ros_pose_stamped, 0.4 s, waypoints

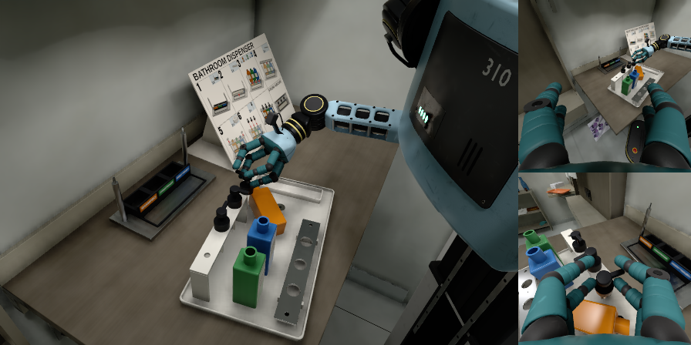R 331 -284 1004, 74 51 -43, 55 -84 -6, 26, tips 19 -21 131, 19 21 131, -19 21 131, -19 -20 131. L 325 284 1237, 37 -85 -37, -92 -37 -8, 112, tips 19 66 131, 19 -66 131, -19 -66 131, -19 66 131. Base. Camera 374 332 1506, -9 -77 -63, -100 7 5
right_pose: {position: {x: 0.3313, y: -0.2839, z: 1.0044}, orientation: {x: -0.815, y: -0.227, z: -0.504, w: 0.175}}
right_gripper: {position: 0.0257}
right_thumb: {thumb_x: 0.0186, thumb_y: -0.0208, thumb_z: 0.1306}
right_index: {index_x: 0.0186, index_y: 0.0211, index_z: 0.1312}
right_middle: {middle_x: -0.0186, middle_y: 0.0205, middle_z: 0.1308}
right_ring: {ring_x: -0.0186, ring_y: -0.0204, ring_z: 0.1307}
left_pose: {position: {x: 0.3250, y: 0.2843, z: 1.2374}, orientation: {x: 0.672, y: -0.481, z: 0.484, w: 0.288}}
left_gripper: {position: 0.1117}
left_thumb: {thumb_x: 0.0186, thumb_y: 0.0661, thumb_z: 0.1310}
left_index: {index_x: 0.0186, index_y: -0.0661, index_z: 0.1310}
left_middle: {middle_x: -0.0186, middle_y: -0.0661, middle_z: 0.1310}
left_ring: {ring_x: -0.0186, ring_y: 0.0662, ring_z: 0.1310}
base: {forward: 0.0000, left: 0.0000, turn_left: 0.000}

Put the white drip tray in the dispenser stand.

right_pose: {position: {x: 0.3361, y: -0.2810, z: 1.0023}, orientation: {x: -0.815, y: -0.227, z: -0.503, w: 0.176}}
right_gripper: {position: 0.0199}
right_thumb: {thumb_x: 0.0186, thumb_y: -0.0168, thumb_z: 0.1306}
right_index: {index_x: 0.0186, index_y: 0.0161, index_z: 0.1312}
right_middle: {middle_x: -0.0186, middle_y: 0.0165, middle_z: 0.1308}
right_ring: {ring_x: -0.0186, ring_y: -0.0164, ring_z: 0.1307}
left_pose: {position: {x: 0.3249, y: 0.2843, z: 1.2373}, orientation: {x: 0.672, y: -0.480, z: 0.484, w: 0.289}}
base: {forward: -0.0001, left: -0.0001, turn_left: 0.000}
